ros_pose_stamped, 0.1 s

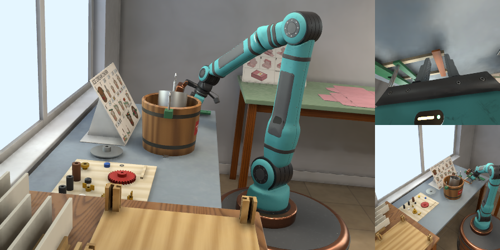R 469 -280 46, 34 3 -94, -8 100 0, 34. Base. Camera 168 1664 645, 15 -94 -31, -98 -18 8
pose: {position: {x: 0.4694, y: -0.2797, z: 0.0458}, orientation: {x: -0.041, y: 0.984, z: 0.007, w: 0.173}}
gripper: {position: 0.0344}
base: {forward: 0.0000, left: 0.0000, turn_left: 0.000}

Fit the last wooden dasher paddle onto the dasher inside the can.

pose: {position: {x: 0.4702, y: -0.2789, z: 0.0274}, orientation: {x: -0.041, y: 0.984, z: 0.008, w: 0.173}}
